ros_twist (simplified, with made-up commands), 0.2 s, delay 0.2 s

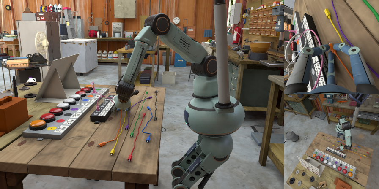R 433 87 16, 22 -74 -64, -19 61 -77, 14, tips 0 -15 146, 14 5 146, -14 6 145. Base. Camera 200 1369 464, 9 -96 -27, -100 -9 1

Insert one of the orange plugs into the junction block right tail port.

twist: {linear: {x: -0.001, y: 0.001, z: -0.002}, angular: {x: 0.00, y: 0.00, z: 0.00}}
gripper: {position: 0.000}
thumb: {thumb_x: 0.000, thumb_y: -0.023, thumb_z: 0.019}
index: {index_x: 0.026, index_y: 0.015, index_z: 0.028}
middle: {middle_x: -0.022, middle_y: 0.014, middle_z: 0.029}
cmd_vel: {linear: {x: 0.000, y: 0.000}, angular: {z: 0.00}}
